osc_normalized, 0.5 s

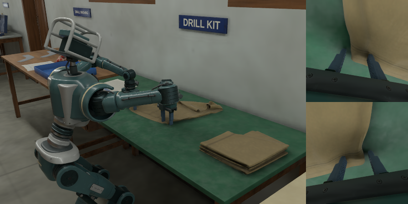R 446 -209 815, -1 0 -100, 5 -100 0, 53. L 413 104 815, -1 0 -100, 24 -97 0, 52. Base. Camera -541 -1436 1519, 55 76 -35, 80 -60 -4

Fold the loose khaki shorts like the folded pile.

[0.000, 0.001, -0.008, 0.004, -0.004, 0.000, 0.18, 0.003, -0.001, -0.012, -0.004, -0.004, 0.001, 0.18, 0.000, 0.000, 0.000]
